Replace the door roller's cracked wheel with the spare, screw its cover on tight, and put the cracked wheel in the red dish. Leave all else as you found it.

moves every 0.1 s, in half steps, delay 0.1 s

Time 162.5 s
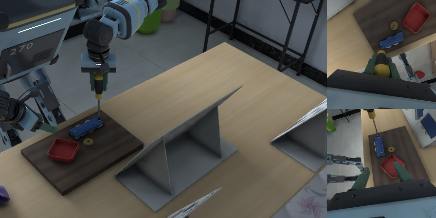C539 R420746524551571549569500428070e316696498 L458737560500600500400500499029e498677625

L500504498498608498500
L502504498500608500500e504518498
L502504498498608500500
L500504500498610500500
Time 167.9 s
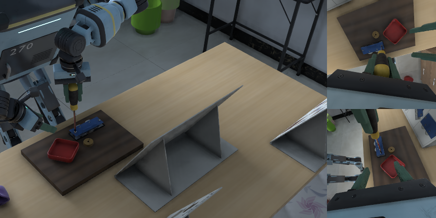C539 R420746524551571549569500428070e316696498 L439736542501600500400501495029e481674606

L500504500500606500500e506516498
L500504502500606500500
L500504502500604500500
L500502500500604500500
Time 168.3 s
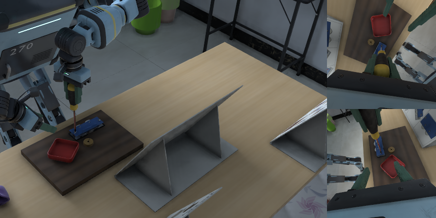C539 R420746524551571549569500428070e316696498 L439736542501600499427501568029e482678606

L500502500502606500500
L500502500500606500500
L500502502500604500500
L500502500500606500500e504512500
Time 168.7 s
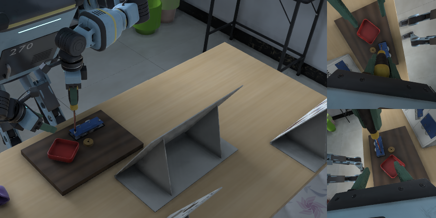C539 R420746524551571549569500428070e316696498 L439736542500600499489501599029e483681606

L500502500500606500500
L500502500500604500500
L500502500500602500500
L500502500500604500500
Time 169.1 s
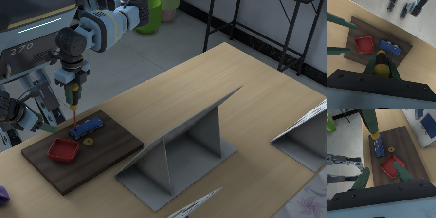C539 R420746524551571549569500428070e316696498 L439736542500600499564501577029e484684605

L500502500500606500500
L500502500500606498500e500508498
L500502500500594500500
L500492500500550500500
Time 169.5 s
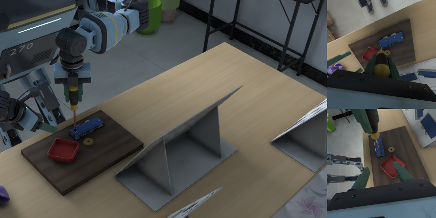C539 R420746524551571549569500428070e316696498 L439736542500600500600500508029e484687605

L500484500500496500500
L500486500500442500500
L500494500500406500500
L500498500502392500500e500482506
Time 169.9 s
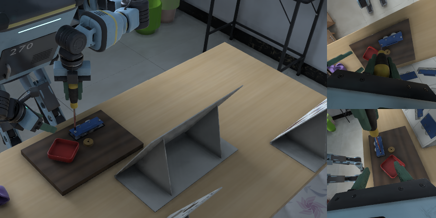C539 R420746524551571549569500428070e316696498 L439734542500600500594500535029e484685605

L500500500500390502500
L500498500500390502500
L500500502502390502500
L500500500500388500500
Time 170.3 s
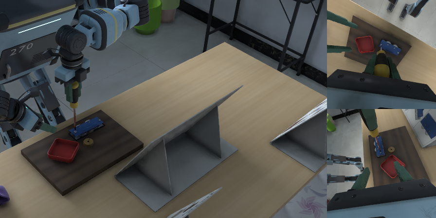C539 R420746524551571549570500428070e316696498 L439734543500600500546500589029e484683606

L500500500500388500500e496476504
L498498500500390500500
L498498500500388502500
L500500500500388502500
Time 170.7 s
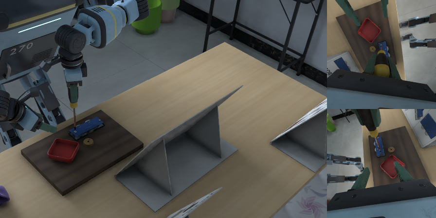C539 R420746524551571549569500428070e316696498 L439734543500600499463501593029e483678606

L502500500502388500500
L500500500502388500500e490476501
L498500498500390500500
L500498500500390500500
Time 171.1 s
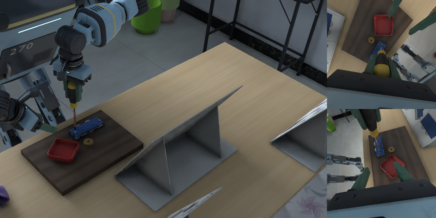C539 R420746524551571549569500428070e316696498 L439734542500600500402500522029e481673607

L500500500500388500500
L500500500500388500500e488474503
L500500500500390502500
L500498500500390500500
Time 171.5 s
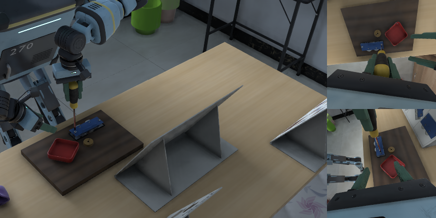C539 R420746524551571549570500428070e316696498 L439734542500600500419500441029e479668607

L500498500500388500500
L500500500500388500500e482468505
L500500500502398502500
L500498500502438502500
